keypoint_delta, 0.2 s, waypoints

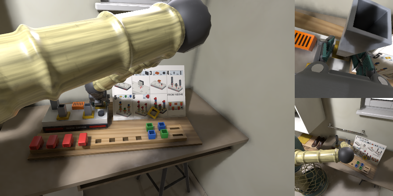R -224 526 831, -11 75 65, 98 0 18, 62. Camera 633, 3 51 86, 100 -6 0

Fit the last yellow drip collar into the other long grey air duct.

R500500500494500499506500501
